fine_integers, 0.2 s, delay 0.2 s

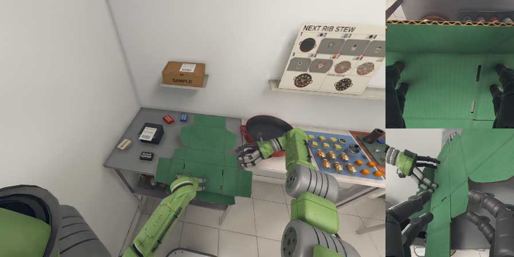R 562 -149 115, -22 84 -50, 92 0 -40, 53, tips 19 -35 146, 18 34 147, -18 34 147, -18 -35 147. L 444 84 10, 53 0 -85, 0 100 0, 126, tips 18 75 146, 18 -75 146, -18 -75 146, -18 74 147. Base. Camera 107 12 756, 68 12 -72, 18 -98 0
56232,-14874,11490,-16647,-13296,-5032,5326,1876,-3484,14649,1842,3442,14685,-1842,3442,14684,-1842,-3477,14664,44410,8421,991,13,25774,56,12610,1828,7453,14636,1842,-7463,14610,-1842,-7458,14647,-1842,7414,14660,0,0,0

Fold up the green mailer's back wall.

56432,-11664,8035,-16604,-12900,-4841,5349,1876,-3501,14651,1842,3464,14686,-1842,3465,14686,-1842,-3494,14662,44738,8535,70,27,25875,-14,11816,1839,7258,14725,1842,-7163,14810,-1842,-7275,14732,-1842,7309,14672,1,-10,-1
